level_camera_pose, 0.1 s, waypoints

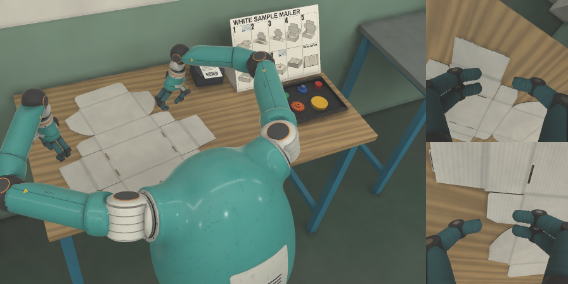R -44 1255 1286, -12 99 -9, -72 -15 -67, 40, tips 0 -29 129, 12 28 130, -12 28 130. L -399 1209 980, 12 99 -1, -77 9 63, 40, tips 0 29 130, 12 -28 130, -12 -28 130. Base. Camera 2123, 7 75 66, 100 -10 0
R489814571488599491428485433040t500500500i500500500m500500500 L400802495512599499423509563040t500500500i500500500m500500500 B500500500

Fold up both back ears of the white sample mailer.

R489815571487599491428485432040 L403805500512599501414510550040 B499501500
